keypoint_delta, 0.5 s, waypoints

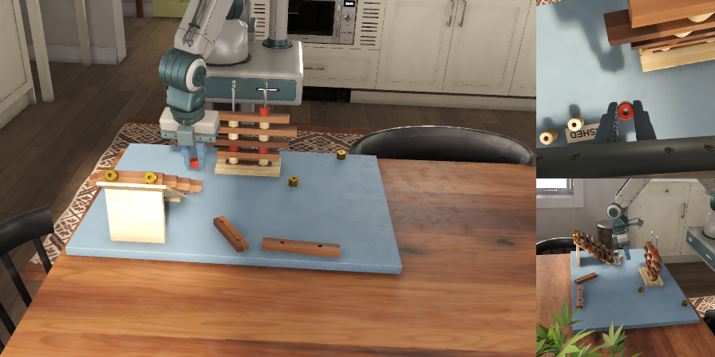R -139 566 1105, 4 97 26, 99 0 -15, 19. Camera 1402, 1 48 88, 100 -3 0

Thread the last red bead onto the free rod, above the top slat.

R526391535541501498500501490
